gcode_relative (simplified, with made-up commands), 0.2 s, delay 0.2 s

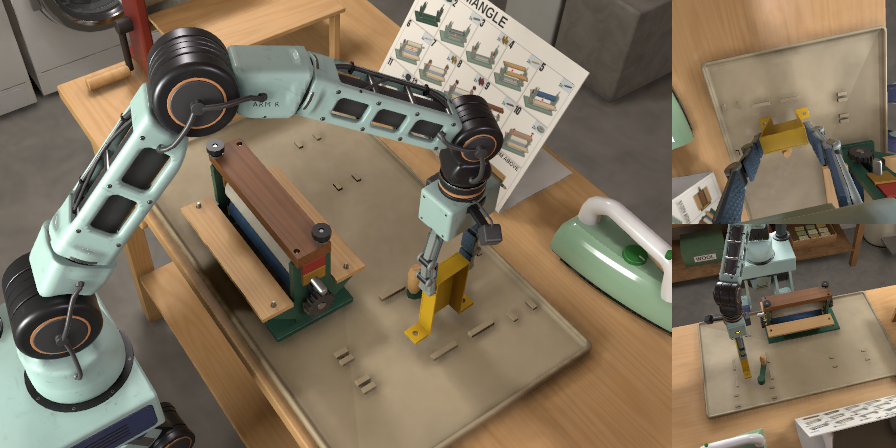R 552 -171 162, 0 0 -100, -100 -7 0, 67. Base. Camera -9 -695 1112, 37 55 -75, 83 -56 0

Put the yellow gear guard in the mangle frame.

G91 G1 X-0.1 Y0.1 Z45.5 A0.0 B0.1 C-0.5 S57.6
